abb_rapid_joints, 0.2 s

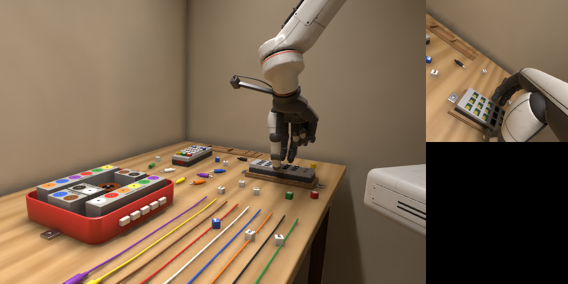R joints -43 16 129 -69 59 117, 468 185 61, 2 -2 -100, 66 -75 3, 66, tips 21 23 176, 34 110 178, 9 110 178, -14 57 94, -31 55 84. Torso joints 493. Base. Camera -249 635 281, 92 -32 -21, -32 -95 3
MoveAbsJ [-42.6,16.2,128.6,-69.5,59.2,116.6], vmax, fine, tool0;
g_MoveTo 65.6;
Set_thumb [21.0,22.8,176.4];
Set_index [34.2,109.7,178.0];
Set_middle [9.5,109.8,178.0];
Set_ring [-13.8,57.2,93.8];
Set_little [-30.6,55.3,84.5];
Set_torso [492.9];
Set_base [0.0,0.0,0.0];

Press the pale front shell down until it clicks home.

MoveAbsJ [-45.9,16.5,128.0,-68.1,61.2,117.0], vmax, fine, tool0;
g_MoveTo 65.7;
Set_thumb [21.2,22.4,176.4];
Set_index [34.2,108.9,178.0];
Set_middle [9.4,109.4,178.0];
Set_ring [-13.8,57.2,94.0];
Set_little [-30.4,55.7,83.8];
Set_base [-0.2,0.1,0.0];
